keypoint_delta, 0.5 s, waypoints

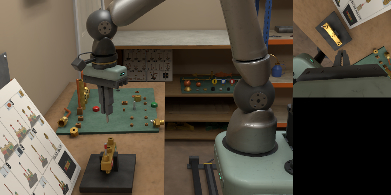R -113 381 950, 0 100 1, -84 0 54, 4. Base. Camera 549, -1 35 94, 100 2 0

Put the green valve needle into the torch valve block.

R506532485498499502505500497
